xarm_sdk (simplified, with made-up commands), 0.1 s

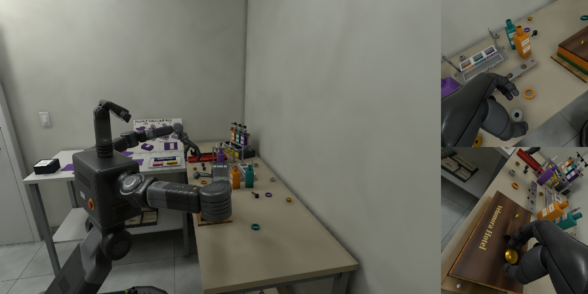R 409 -252 96, -1 -1 -100, 69 73 -1, 31, tips 15 24 124, 24 70 126, 6 70 125, -10 41 65, -22 39 58. L 588 142 143, -29 -18 -94, -68 73 7, 50, tips 15 -14 125, 24 -79 125, 6 -79 125, -10 -40 66, -21 -39 60. Base. Camera -337 -991 719, 69 65 -32, 69 -73 0
right.set_servo_cartesian([409.2, -252.1, 96.5, -179.5, 0.0, 136.7])
right.set_gripper_position(276)
right.move_thumb(14.7, 23.9, 124.5)
right.move_index(24.0, 70.1, 125.6)
right.move_middle(6.5, 70.1, 125.4)
right.move_ring(-9.6, 40.8, 64.8)
right.move_little(-21.7, 39.5, 58.5)
left.set_servo_cartesian([587.5, 142.1, 143.5, 175.8, -19.6, -135.6])
left.set_gripper_position(441)
left.move_thumb(15.4, -14.3, 124.6)
left.move_index(23.7, -79.2, 125.2)
left.move_middle(6.2, -79.0, 125.3)
left.move_ring(-9.5, -40.0, 66.0)
left.move_little(-21.1, -38.9, 59.6)
base.move(0.0, 0.0, 0.0)

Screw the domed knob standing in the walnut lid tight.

right.set_servo_cartesian([409.2, -252.1, 96.5, -179.6, 0.2, 159.2])
right.set_gripper_position(278)
right.move_thumb(14.0, 24.0, 124.5)
right.move_middle(6.5, 70.2, 125.3)
right.move_ring(-9.6, 39.9, 65.5)
right.move_little(-21.5, 39.5, 58.6)
left.set_servo_cartesian([587.7, 142.3, 143.2, 175.7, -19.6, -135.6])
left.set_gripper_position(438)
left.move_thumb(15.2, -14.1, 124.6)
left.move_index(23.6, -79.3, 125.1)
left.move_middle(6.2, -78.9, 125.3)
left.move_ring(-9.6, -40.0, 65.3)
left.move_little(-20.9, -38.9, 59.6)
base.move(0.0, -0.1, 0.0)
